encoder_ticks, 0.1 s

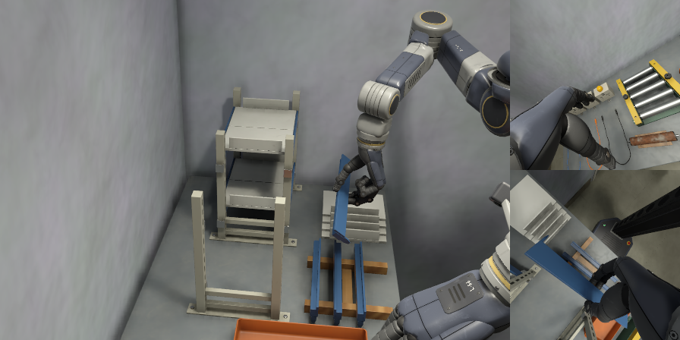R joints 66 101 -96 120 94 -77 -123, 392 -261 1112, 64 -5 -76, -76 6 -64, 25, tips 15 28 125, 23 67 125, 6 68 125, -10 43 56, -22 42 51. L joints 80 87 -47 99 82 -98 14, 434 402 1309, 0 0 -100, -100 0 0, 96, tips 15 12 123, 21 -106 124, 4 -106 125, -13 -107 122, -28 -104 102. Torso joints 722. Base. Camera 636 831 1812, -3 -86 -51, -100 3 1
2803,3199,953,3410,3118,1168,651,25,15,28,125,23,67,125,6,68,125,-10,43,56,-22,42,51,2958,3034,1519,3172,2985,935,2205,96,15,12,123,21,-106,124,4,-106,125,-13,-107,122,-28,-104,102,722,0,0,2048

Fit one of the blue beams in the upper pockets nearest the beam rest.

2844,3202,961,3475,3016,1222,701,10,16,44,119,23,58,123,6,61,123,-10,43,56,-21,41,51,2957,3035,1519,3171,2985,935,2205,96,15,12,123,21,-106,124,4,-106,125,-13,-107,122,-28,-104,102,722,0,0,2048
